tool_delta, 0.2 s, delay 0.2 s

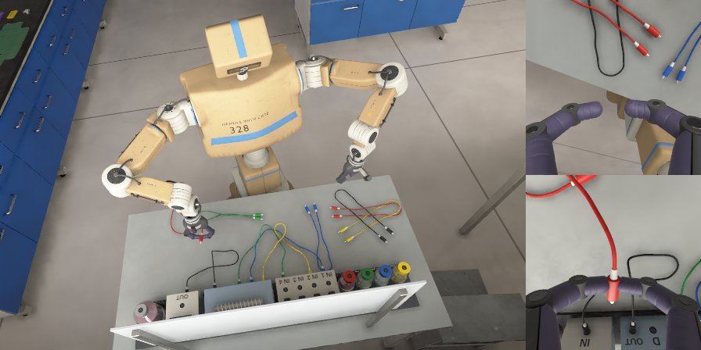R -355 1205 518, 0 99 -14, 100 1 2, 6, tips 0 -11 128, 0 11 129. L 245 1142 732, -8 99 11, -83 0 -56, 21, tips 0 19 130, 0 -19 131. Base. Camera 1312, -7 83 56, 100 9 0

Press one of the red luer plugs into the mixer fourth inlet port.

R501501499500500500494t500517488i500472477 L499498500500500500501t500500500i500500500 B536527564
